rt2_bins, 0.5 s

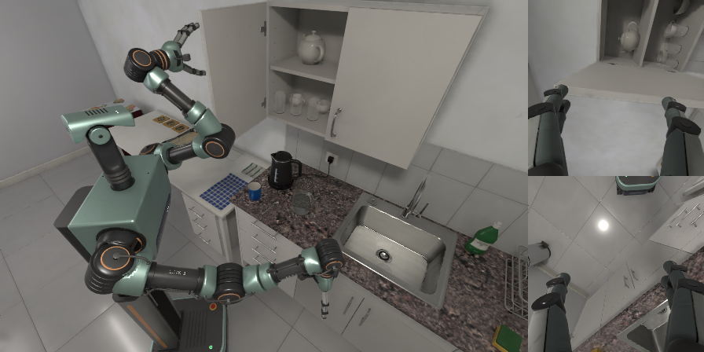R 656 -238 1162, 0 0 -100, 0 100 0, 126, tips 0 -75 146, 12 74 147, -12 74 147. L 298 352 1806, 63 78 -2, 5 -6 -100, 126, tips 0 75 145, 12 -74 147, -12 -74 146. Camera 430 -591 2010, 8 76 -65, 99 -11 0

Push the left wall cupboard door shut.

0 128 128 128 128 128 128 0 128 128 128 128 128 128 128 128 128 111 158 121 130 124 143 0 128 128 128 128 128 128 128 128 128
